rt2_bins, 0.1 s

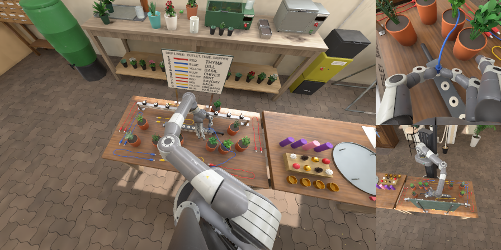R 453 320 69, -2 -71 -71, -99 9 -6, 6, tips 0 -16 157, 30 95 176, 0 14 162, -30 96 176. Base. Head 35 61. Camera -6 195 927, 40 28 -87, 57 -82 0

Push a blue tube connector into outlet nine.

0 128 128 128 128 128 128 255 128 127 129 128 131 127 128 128 128 128 130 127 128 128 128 128 128
